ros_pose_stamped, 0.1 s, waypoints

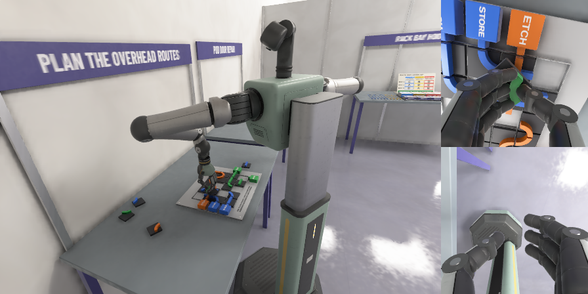R 278 -457 963, -4 -4 -100, -62 -78 5, 26, tips 0 -23 145, 23 21 146, 0 21 146, -23 21 146. L 276 275 899, -5 -2 -100, 77 64 -5, 6, tips 0 11 144, 23 -6 145, 0 -12 147, -23 -5 146. Base. Camera -557 706 1550, 77 -48 -41, -55 -83 -6
right_pose: {position: {x: 0.2785, y: -0.4570, z: 0.9630}, orientation: {x: 0.944, y: -0.330, z: -0.011, w: 0.025}}
right_gripper: {position: 0.0259}
right_thumb: {thumb_x: 0.0000, thumb_y: -0.0229, thumb_z: 0.1450}
right_index: {index_x: 0.0230, index_y: 0.0212, index_z: 0.1462}
right_middle: {middle_x: 0.0000, middle_y: 0.0207, middle_z: 0.1465}
right_ring: {ring_x: -0.0230, ring_y: 0.0208, ring_z: 0.1461}
left_pose: {position: {x: 0.2763, y: 0.2749, z: 0.8985}, orientation: {x: -0.425, y: -0.905, z: 0.021, w: 0.016}}
left_gripper: {position: 0.0061}
left_thumb: {thumb_x: 0.0000, thumb_y: 0.0113, thumb_z: 0.1439}
left_index: {index_x: 0.0230, index_y: -0.0057, index_z: 0.1453}
left_middle: {middle_x: 0.0000, middle_y: -0.0124, middle_z: 0.1471}
left_ring: {ring_x: -0.0230, ring_y: -0.0054, ring_z: 0.1456}
base: {forward: 0.0000, left: 0.0000, turn_left: 0.000}

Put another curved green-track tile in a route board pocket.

right_pose: {position: {x: 0.2779, y: -0.4568, z: 0.9635}, orientation: {x: 0.945, y: -0.327, z: -0.010, w: 0.023}}
right_gripper: {position: 0.0261}
right_thumb: {thumb_x: 0.0000, thumb_y: -0.0237, thumb_z: 0.1450}
right_index: {index_x: 0.0230, index_y: 0.0213, index_z: 0.1462}
right_middle: {middle_x: 0.0000, middle_y: 0.0206, middle_z: 0.1465}
right_ring: {ring_x: -0.0230, ring_y: 0.0209, ring_z: 0.1461}
left_pose: {position: {x: 0.2687, y: 0.2123, z: 0.8980}, orientation: {x: -0.569, y: -0.822, z: 0.021, w: 0.016}}
left_gripper: {position: 0.0000}
left_thumb: {thumb_x: 0.0000, thumb_y: -0.0088, thumb_z: 0.1332}
left_index: {index_x: 0.0230, index_y: 0.0029, index_z: 0.1409}
left_middle: {middle_x: 0.0000, middle_y: 0.0035, middle_z: 0.1401}
left_ring: {ring_x: -0.0230, ring_y: 0.0039, ring_z: 0.1412}
base: {forward: -0.0001, left: 0.0002, turn_left: 0.000}
